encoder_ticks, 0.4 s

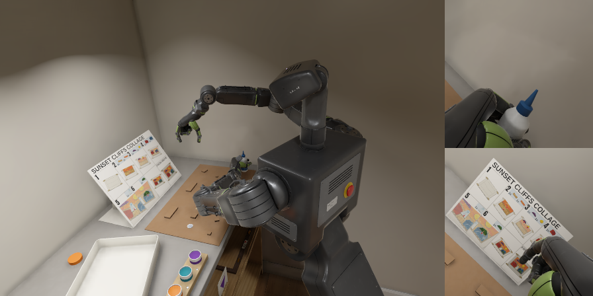R joints 106 12 -91 65 93 -63 17, 607 29 285, 0 1 -100, 79 62 0, 47, tips 15 5 123, 15 89 124, 6 43 75, -10 40 66, -21 39 59. L joints 59 -5 -91 52 101 11 36, 554 -267 65, -3 -95 -30, -98 8 -17, 5, tips 14 -33 124, 21 -55 125, 4 -52 124, -12 -51 121, -27 -61 109. Torso joints 453. Base. Camera -343 599 769, 71 -56 -44, -65 -75 -9
3254,2189,1010,2787,3107,1336,2240,47,15,5,123,15,89,124,6,43,75,-10,40,66,-21,39,59,2724,1987,1008,2642,3198,2177,2458,5,14,-33,124,21,-55,125,4,-52,124,-12,-51,121,-27,-61,109,453,0,0,2048

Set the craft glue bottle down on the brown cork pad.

3254,2189,1010,2787,3107,1336,2240,47,15,4,123,16,89,124,6,43,75,-11,41,66,-21,39,59,2721,1980,1008,2631,3189,2178,2466,0,15,-40,122,21,-50,124,4,-52,124,-12,-51,121,-26,-59,109,453,0,0,2048
